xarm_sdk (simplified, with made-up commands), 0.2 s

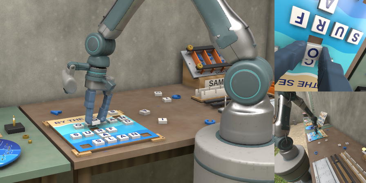R 470 242 46, 3 17 -99, 20 96 17, 28. Base. Camera -692 1089 528, 71 -65 -26, -67 -74 0
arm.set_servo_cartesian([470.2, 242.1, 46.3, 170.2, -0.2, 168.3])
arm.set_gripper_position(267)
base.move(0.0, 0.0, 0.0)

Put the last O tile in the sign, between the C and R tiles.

arm.set_servo_cartesian([462.5, 246.9, 43.0, 170.3, -0.2, 166.3])
arm.set_gripper_position(2)
base.move(0.0, -0.1, 0.0)
